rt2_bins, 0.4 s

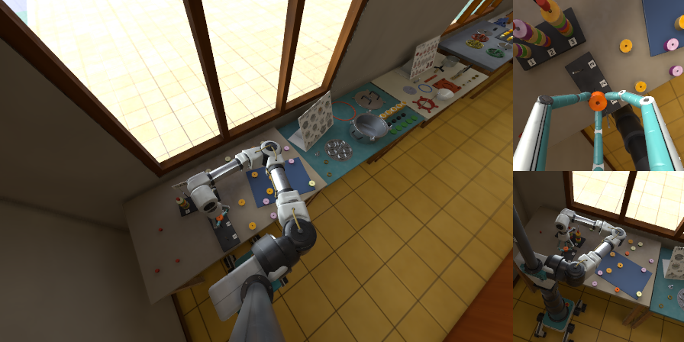R 322 0 186, 0 -1 -100, -89 -45 0, 31, tips 0 -22 199, 18 10 198, -19 11 199. Base. Camera 35 -42 1093, 40 -26 -88, -55 -83 0

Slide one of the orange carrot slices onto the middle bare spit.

0 125 136 120 128 128 128 232 128 128 128 128 128 128 128 128 128 128 128 128
